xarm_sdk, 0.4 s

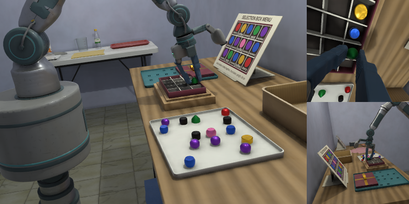R 587 -201 78, 21 -7 -97, 92 -31 23, 25. Base. Camera -7 -1086 376, 39 86 -33, 89 -44 -11
arm.set_servo_cartesian([587.3, -201.1, 78.1, 166.9, -0.2, 71.2])
arm.set_gripper_position(238)
base.move(0.0, 0.0, 0.0)

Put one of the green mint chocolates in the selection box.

arm.set_servo_cartesian([586.5, -200.9, 73.6, 166.8, -0.2, 71.2])
arm.set_gripper_position(333)
base.move(0.1, 0.2, 0.0)
